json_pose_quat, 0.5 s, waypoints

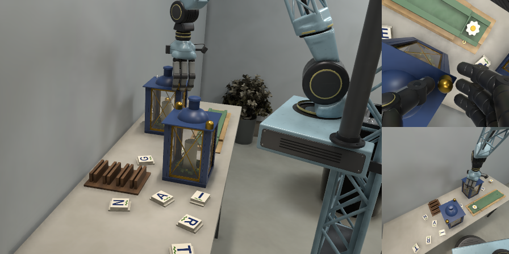R 609 -50 235, 0 0 -100, -69 73 0, 34, tips 0 -30 176, 30 27 178, 0 28 178, -30 27 179. Camera -131 1209 651, 44 -81 -38, -87 -50 7
{"arm": {"position": [0.609, -0.050, 0.235], "rotation": [0.000, 0.369, -0.929, 0.001], "gripper": 0.034, "thumb": [0.000, -0.030, 0.176], "index": [0.030, 0.027, 0.178], "middle": [0.000, 0.028, 0.178], "ring": [-0.030, 0.027, 0.179]}}

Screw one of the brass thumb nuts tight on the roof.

{"arm": {"rotation": [0.000, 0.373, -0.928, 0.001], "gripper": 0.026, "thumb": [0.000, -0.026, 0.176], "index": [0.030, 0.022, 0.178], "middle": [0.000, 0.022, 0.177], "ring": [-0.030, 0.021, 0.178]}}
